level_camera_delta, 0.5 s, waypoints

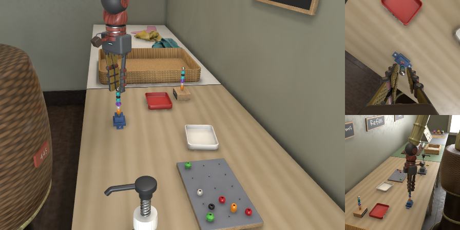R -168 386 932, 0 100 0, 82 0 -58, 23. Camera 531, 2 47 88, 100 -5 0

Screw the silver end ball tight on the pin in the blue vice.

R500500500500373500500
